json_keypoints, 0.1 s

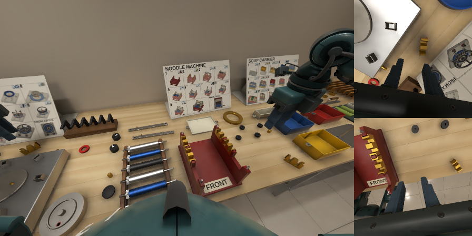R 378 -309 225, 0 0 -100, 25 -97 0, 32. L 416 650 132, -1 0 -100, 78 62 -1, 38. Base. Head 0 42. Camera 113 0 487, 74 0 -67, 0 -100 0
{"right": {"points": [378.5, -308.8, 344.9, 371.5, -283.6, 224.9, 384.6, -333.6, 224.8]}, "left": {"points": [418.2, 650.0, 252.3, 438.9, 667.9, 131.9, 393.9, 631.9, 132.6]}, "base": [0.0, 0.0, 0.000], "head": [-0.001, 0.733]}

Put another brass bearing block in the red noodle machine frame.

{"right": {"points": [378.8, -308.4, 344.5, 371.8, -283.4, 224.6, 384.8, -333.4, 224.5]}, "left": {"points": [421.5, 673.4, 232.9, 440.5, 695.2, 112.9, 401.0, 653.2, 112.9]}}
